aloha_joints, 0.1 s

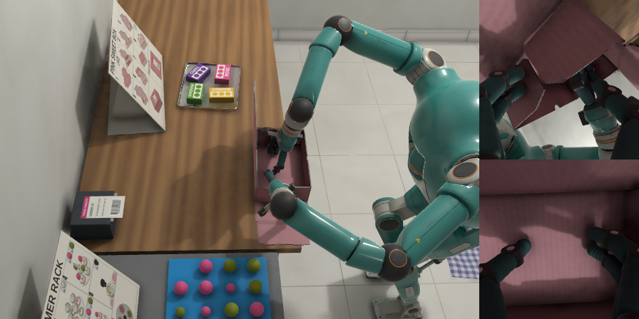R joints 143 41 -109 89 -79 65 -15, 586 -23 821, 25 -4 -97, -2 -100 4, 67, tips 0 -42 145, 12 42 147, -12 42 146. L joints 90 63 -41 81 -57 77 -20, 583 120 867, -9 -78 -62, 63 -52 57, 81, tips 0 49 145, 12 -48 147, -12 -50 146. Torso joints 318. Base. Camera 780 1123 2094, -5 -67 -74, -100 4 3
[1.565, 1.103, -0.719, 1.406, -1.001, 1.351, -0.349, 0.65, 0.000, 0.049, 0.145, 0.012, -0.048, 0.147, -0.012, -0.050, 0.146, 2.501, 0.721, -1.905, 1.562, -1.381, 1.137, -0.261, 0.54, 0.000, -0.042, 0.145, 0.012, 0.042, 0.147, -0.012, 0.042, 0.146, 0.318, 0.000, 0.000, 0.000]

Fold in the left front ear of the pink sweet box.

[1.609, 1.035, -0.751, 1.376, -1.008, 1.363, -0.294, 0.64, 0.000, 0.050, 0.145, 0.012, -0.048, 0.146, -0.012, -0.047, 0.146, 2.486, 0.706, -1.915, 1.554, -1.388, 1.130, -0.255, 0.60, 0.000, -0.050, 0.146, 0.012, 0.042, 0.147, -0.012, 0.043, 0.147, 0.317, 0.000, 0.000, 0.000]
